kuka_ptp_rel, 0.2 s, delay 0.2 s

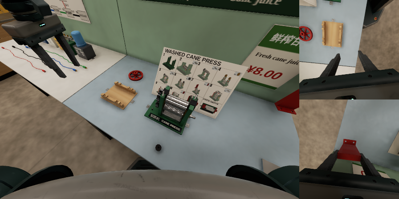R joints 131 85 -112 74 88 -108 7, 441 -762 1058, 0 1 -100, 33 94 1, 80. L joints 136 58 -114 116 118 -94 129, 479 329 1131, 0 0 -100, -97 26 0, 69. Torso joints 662. Base. Head 0 52. Camera 129 -2 1379, 61 0 -79, 0 -100 0

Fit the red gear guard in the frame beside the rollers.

R: PTP_REL {A1 4.96, A2 -2.79, A3 -3.70, A4 -3.02, A5 0.67, A6 -1.85, A7 -7.68}
R: GRIP(69.8)
L: PTP_REL {A1 -0.16, A2 0.10, A3 -0.08, A4 0.23, A5 -0.20, A6 0.21, A7 0.08}
SET_torso({t1 2.4})
